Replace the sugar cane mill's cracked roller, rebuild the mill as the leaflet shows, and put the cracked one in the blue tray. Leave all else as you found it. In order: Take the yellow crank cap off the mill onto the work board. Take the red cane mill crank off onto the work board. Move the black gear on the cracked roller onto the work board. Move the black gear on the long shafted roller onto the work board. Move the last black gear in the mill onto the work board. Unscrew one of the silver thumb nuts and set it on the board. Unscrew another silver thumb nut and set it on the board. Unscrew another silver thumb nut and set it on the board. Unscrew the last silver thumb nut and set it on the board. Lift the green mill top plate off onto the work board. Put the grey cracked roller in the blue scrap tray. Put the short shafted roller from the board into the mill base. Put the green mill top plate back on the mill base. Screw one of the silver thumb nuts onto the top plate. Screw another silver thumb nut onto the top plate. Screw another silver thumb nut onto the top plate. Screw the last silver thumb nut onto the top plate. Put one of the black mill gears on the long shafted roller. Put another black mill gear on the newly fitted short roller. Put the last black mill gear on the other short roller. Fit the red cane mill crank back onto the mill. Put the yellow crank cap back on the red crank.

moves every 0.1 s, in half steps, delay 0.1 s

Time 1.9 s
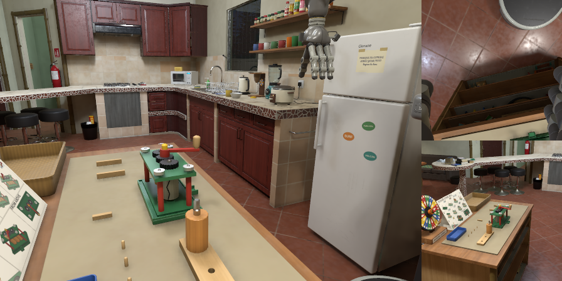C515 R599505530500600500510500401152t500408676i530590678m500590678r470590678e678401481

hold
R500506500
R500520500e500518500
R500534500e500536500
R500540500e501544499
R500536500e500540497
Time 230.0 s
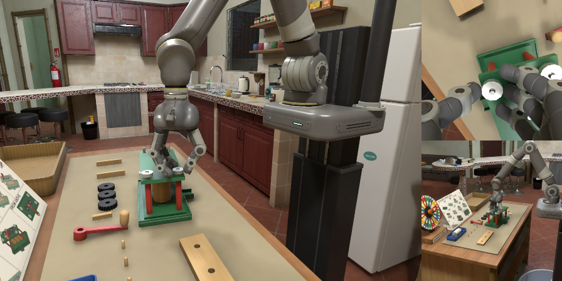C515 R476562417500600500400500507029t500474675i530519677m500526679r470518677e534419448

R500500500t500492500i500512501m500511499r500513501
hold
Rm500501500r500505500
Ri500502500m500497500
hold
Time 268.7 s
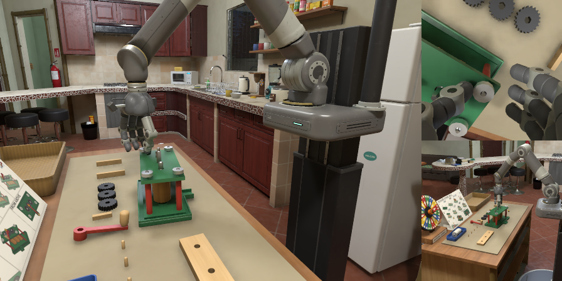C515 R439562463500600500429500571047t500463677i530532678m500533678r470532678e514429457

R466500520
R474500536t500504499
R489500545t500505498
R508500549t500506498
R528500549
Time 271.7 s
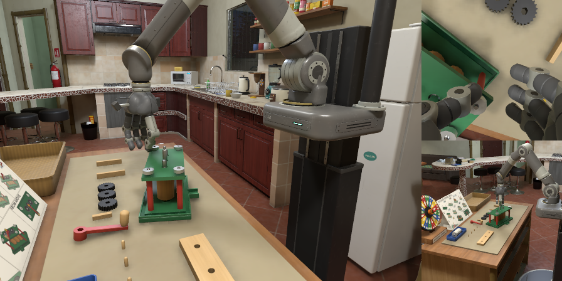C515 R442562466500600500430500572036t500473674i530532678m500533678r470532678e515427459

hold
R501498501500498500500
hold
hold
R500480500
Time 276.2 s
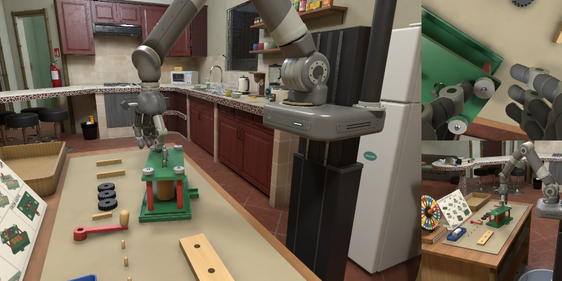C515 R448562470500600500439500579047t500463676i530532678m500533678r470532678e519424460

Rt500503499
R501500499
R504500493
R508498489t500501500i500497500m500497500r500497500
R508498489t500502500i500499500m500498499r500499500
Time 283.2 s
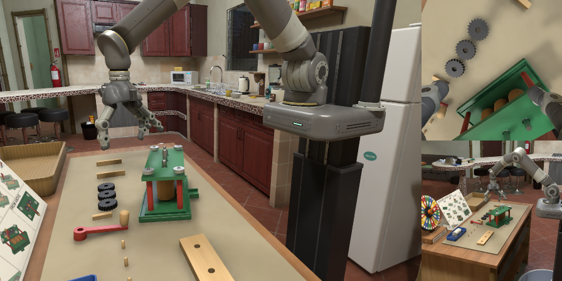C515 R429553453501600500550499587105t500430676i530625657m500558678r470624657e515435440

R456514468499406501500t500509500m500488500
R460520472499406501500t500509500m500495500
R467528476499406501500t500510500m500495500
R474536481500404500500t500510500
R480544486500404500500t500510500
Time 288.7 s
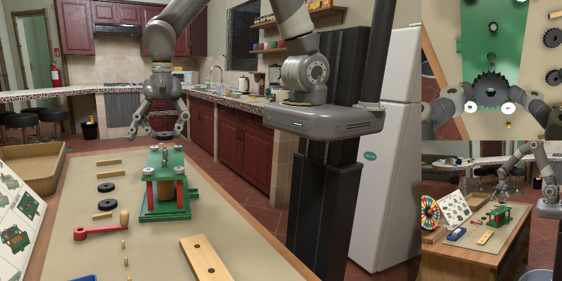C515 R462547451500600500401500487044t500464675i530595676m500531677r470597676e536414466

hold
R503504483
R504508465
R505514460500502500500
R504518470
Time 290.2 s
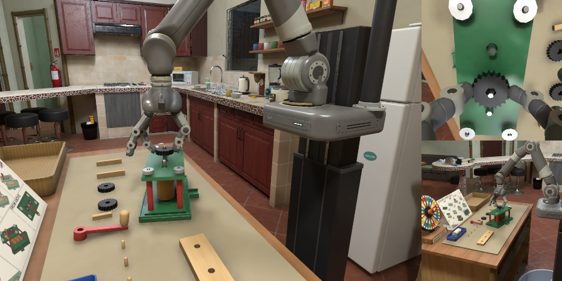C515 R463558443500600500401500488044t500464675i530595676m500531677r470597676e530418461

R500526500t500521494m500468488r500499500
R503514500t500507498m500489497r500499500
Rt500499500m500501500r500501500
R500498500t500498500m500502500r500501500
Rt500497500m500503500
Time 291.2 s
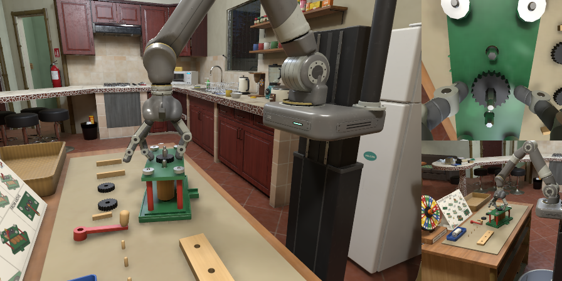C515 R463562443500600500401500488063t500455676i530608670m500542678r470610669e526419461

Ri500513490r500507495
R500498500i500508493r500508494
hold
R500498500r500506495
Ri500501499
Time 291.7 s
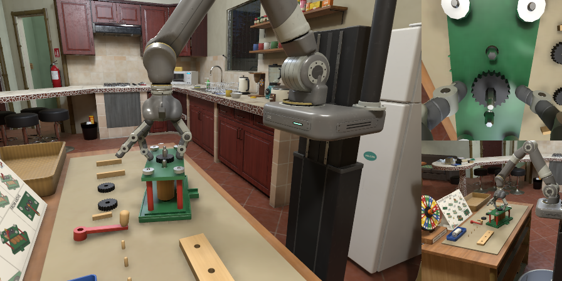C515 R463562443500600500401500488065t500454676i530624658m500543678r470620661e526419461

hold
Rr500503497
R500496500t500499500m500502500
R500476500r500502498
R496454499r500503497
R479440493r500504496
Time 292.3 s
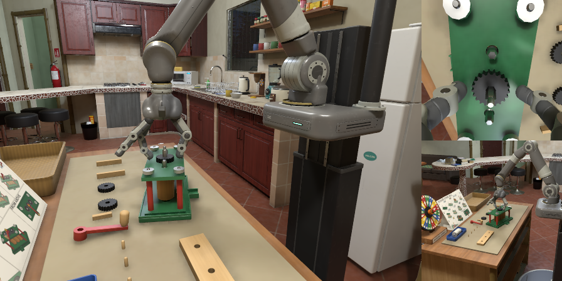C515 R463560443500600500401500488066t500454676i530624657m500544678r470622660e528418461

R453442485
R426466476
R405490469
R395502465
R398506465500498500500
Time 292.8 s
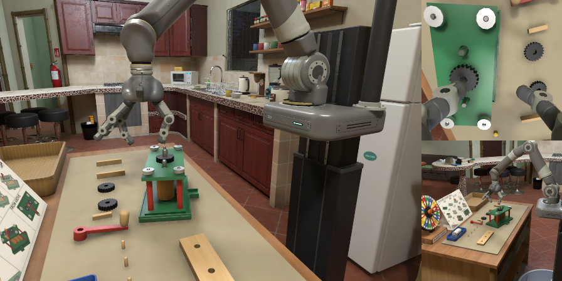C515 R448549438500600500401500488067t500454676i530624657m500544678r470622659e524421460

R403522468
R412544470
R435574478
R462596488
R486604495
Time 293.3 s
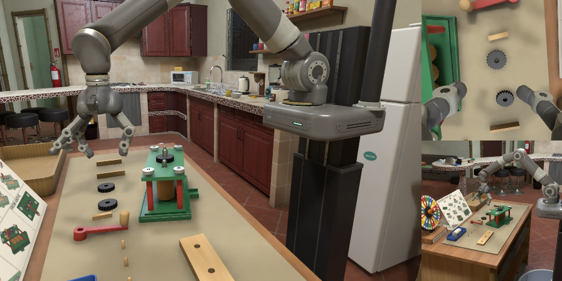C515 R423558429501600500401502487067t500454676i530624657m500544678r470622659e504439453

R497598500
R501578501
R501554501
R503526500
R503508500
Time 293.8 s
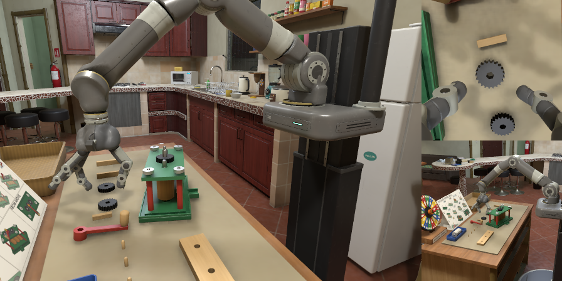C515 R421581429501600500401501487067t500454676i530624657m500544678r470622659e496451451

hold
hold
R500516500500484500500
R500532500500466500500
R500542500500460500500
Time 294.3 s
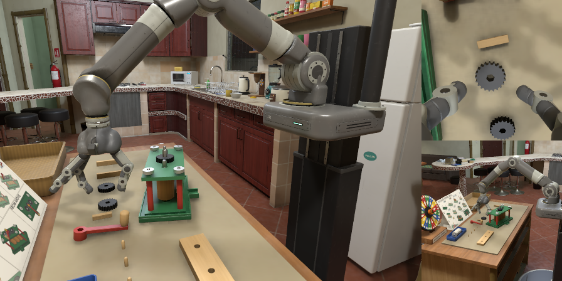C515 R421583429500600500402500482067t500454676i530624657m500544678r470622659e495452451

R500542500500462500500t500504500m500496500r500503497
R503536500499476501500t500505500m500495500
R501526501t500505500m500495500
R500514500t500505500m500495500r500503497
Rt500505500m500495500
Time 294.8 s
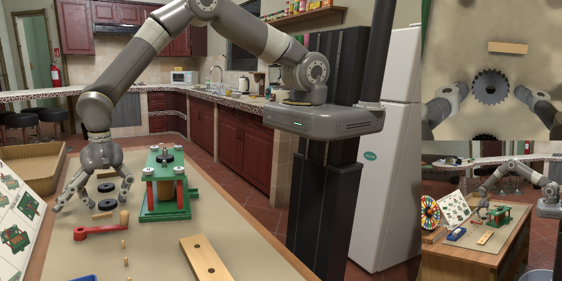C515 R421593429500600500410500457060t500457676i530624657m500541678r470621660e491458453

Rt500505500m500495500
Rt500506500m500495500
Rt500506500m500495500
Rt500506500m500495500
Rt500502500m500499500
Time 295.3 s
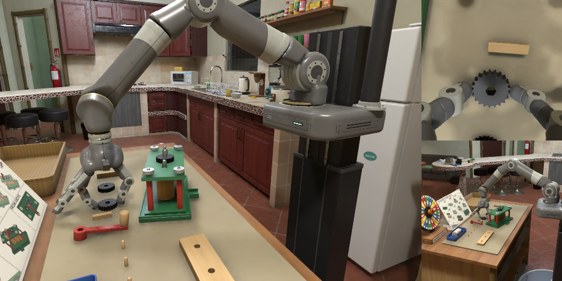C515 R422594429500600500409500458049t500462676i530624657m500534678r470621661e491458453

Rt500512497i500497503m500483495r500502498
Rt500523493i500493506m500468488r500499501
Rt500531489i500493506m500457481r500495504
Ri500492506m500459482r500493505
Rt500530489i500492506m500458482r500492506
Ri500492506r500492505
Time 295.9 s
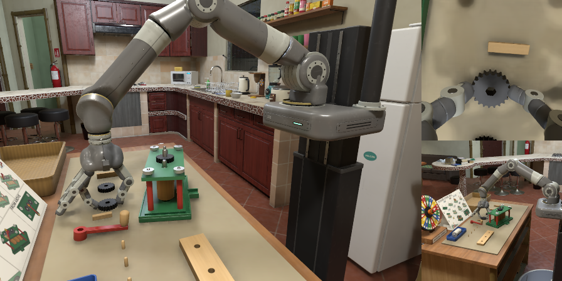C515 R421594429500600500409500458044t500464676i530617663m500531677r470615665e491458453

Rt500529490i500492505r500492505
R500496500i500492505
R500476500i500492505r500493504
R500452500500502500500i500492505r500493504
R500424500500506500500
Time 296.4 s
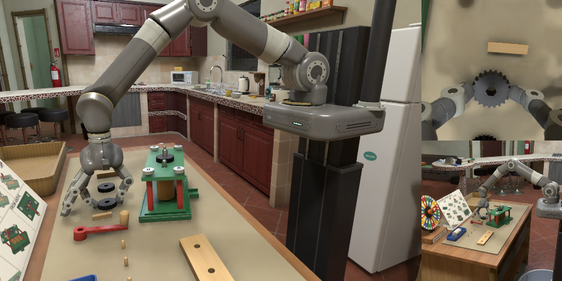C515 R421592429500600500409500458044t500465675i530605671m500532677r470605672e491457453

R501404499500508500500
R500394500500510500500i500498501r500497501
R504392501501512499500
R516394504501514499500
R534400505501514499500i500499500r500497501
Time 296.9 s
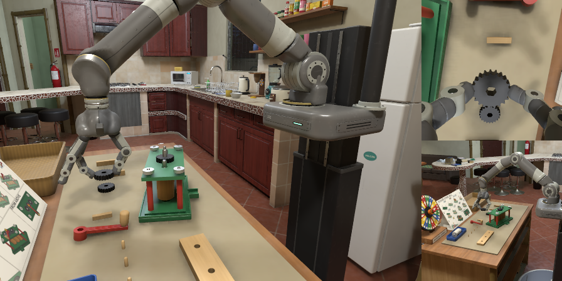C515 R422567429499600500406499465044t500465675i530599675m500532677r470598675e500443454

R562420510501514499500
R587444514499514499500
R601472517499514499500i500497501
R605490518501512499500
R605498518501512499500
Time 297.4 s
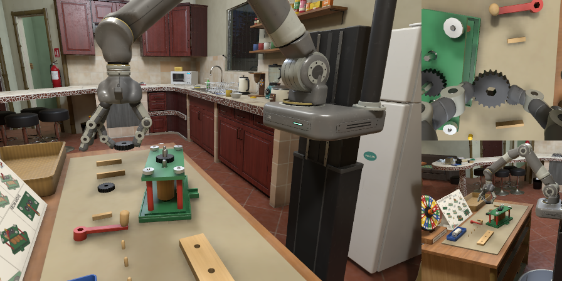C515 R440549432499600499402499478044t500465675i530598675m500532677r470595676e519425458

R599500515500510497500
R579500513500508497500
R551500508501506499500
R524500504
hold
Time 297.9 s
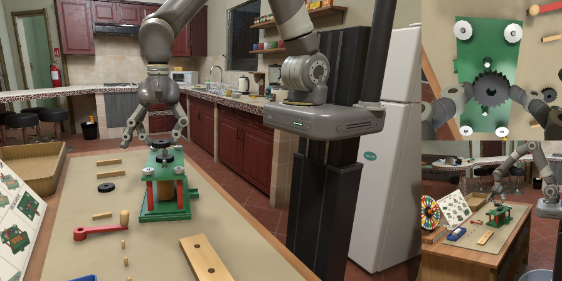C515 R463549436499600500401499487044t500465675i530596676m500532677r470595676e534415461

hold
hold
R501510484499496499500
R504522470499494499500
R505532472501494499500
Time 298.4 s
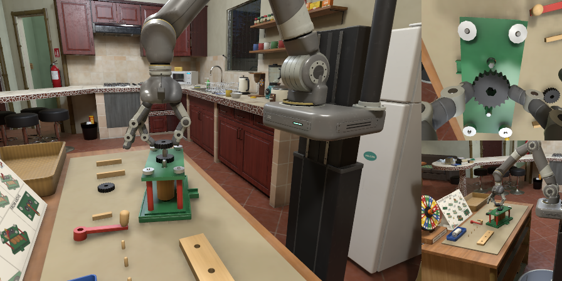C515 R464550435500600500401500486044t500465675i530596676m500532677r470595676e534416461

R504532482
R501526490499498501500
R500520497
R501516501
R501514501
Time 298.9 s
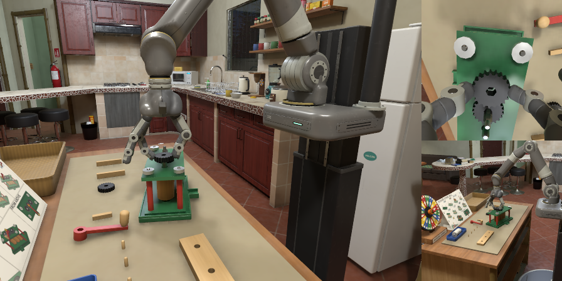C515 R465558430500600500402500483044t500465675i530596676m500532677r470595676e529419457

R500508500
R500502500
hold
hold
R500508500
R500518500t500522494i500499500m500467488
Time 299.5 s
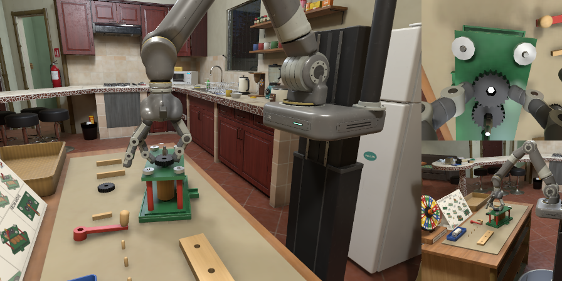C515 R465560430500600500402500483044t500465675i530596676m500532677r470595676e528419457

R500514500t500508498m500488497
Rt500499500i500501500m500501500
Rt500498500i500501500m500502500
Rt500497500m500502500
Rt500496500m500503500
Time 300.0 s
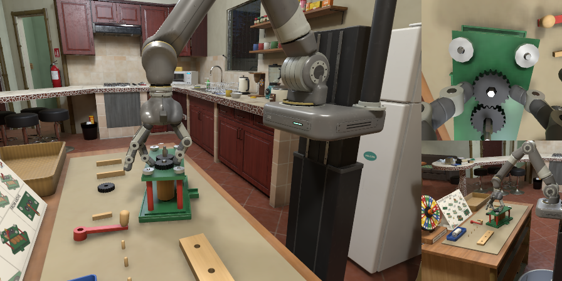C515 R465562430500600500402500483048t500463676i530596676m500534678r470595676e526420456

Rt500491500i500514492m500509500r500514492
Ri500517491r500517491
Rt500495500i500517490m500506500r500517490
Ri500516489r500515490
Ri500511491r500513490
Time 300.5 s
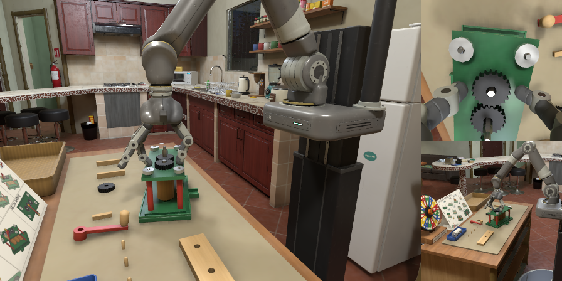C515 R465562430500600500402500483064t500455676i530611668m500543678r470610668e526420456

R500498500i500509492r500510492
R500496500i500504496r500506495
R500496500i500503497
Ri500503497
hold
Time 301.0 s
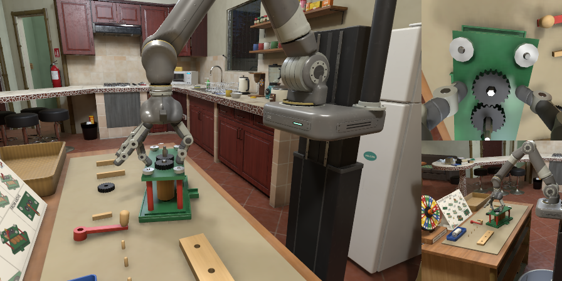C515 R465562430500600500402500483065t500455676i530619662m500543678r470624658e527420456

Ri500503497
R500496500t500499500i500503497m500502500
R500478500
R497458503i500505496
R483442509t500499500
R464440518500502500500
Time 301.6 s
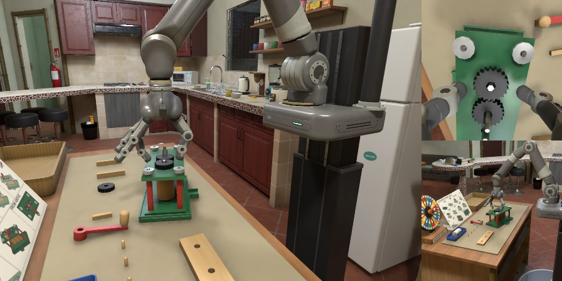C515 R464557430500600500401500483067t500454676i530616665m500544678r470624657e530418458

R435462529i500505496
R414488540i500505496
R406502545501502499500
R405502547
R407500547i500502498
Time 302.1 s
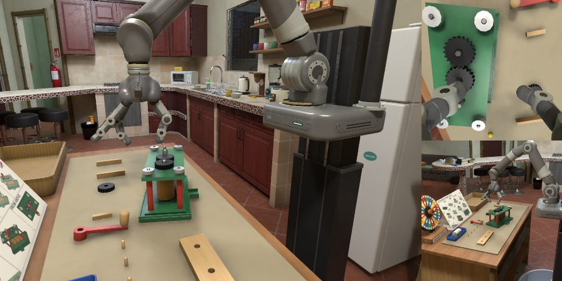C515 R446549439501600500401501484067t500454676i530623658m500545678r470624657e523421460

R407500547
R406504545
R407510544500502503500
R416528541
R427552535
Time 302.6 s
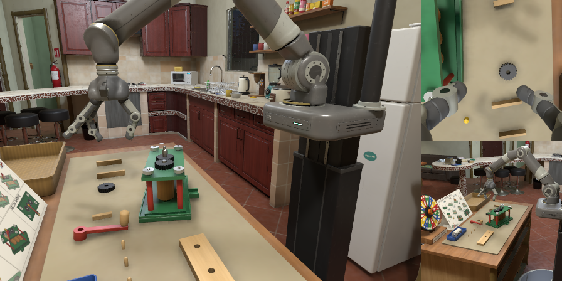C515 R421550451501600500401501485067t500454676i530623659m500545678r470624657e507434463

R448578525499502501500
R473594513e456556511
R490598504500502503500e466548506
R499592499
R501572499
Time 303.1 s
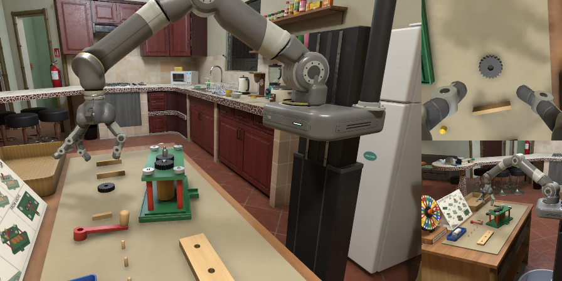C515 R409570457501600500401501486067t500454676i530623659m500545678r470624657e493451466

R501548499
R503522500
R503508500
hold
hold
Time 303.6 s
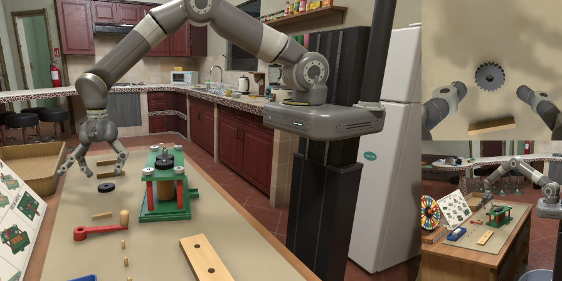C515 R409582457500600500401500487067t500454676i530623659m500545678r470624657e489456466

R501516499500486500500
R503534500500470500500
R501544501500464500500
R501542501500466500500t500504500i500502498m500496500
R501534501500480500500t500505500m500495500
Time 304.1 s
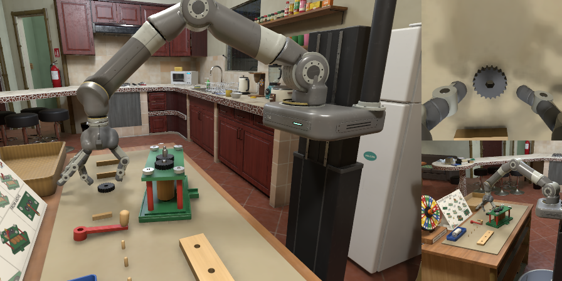C515 R409589457500600500406500466067t500454676i530623659m500545678r470624657e487459467

R501526501
R500514500i500502498m500495500
Rt500512498i500499500m500481496r500495504
Rt500506500i500502498m500492499r500499501
Rt500514498i500499501m500482496r500493506
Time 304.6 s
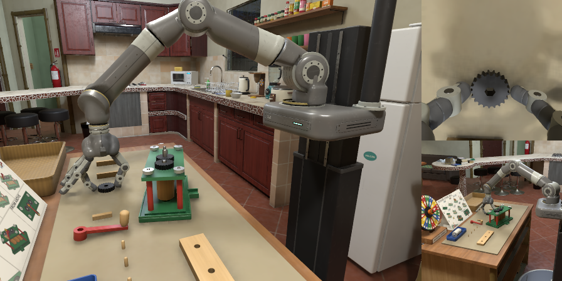C515 R409594458500600500408500461048t500461675i530620661m500532677r470622659e486463468

Rt500521495i500498501m500472491r500492506
Rt500528491i500495504m500462485
Ri500493505r500492506
Rt500530490i500492506m500460483r500492505
Ri500492505m500459483r500492505
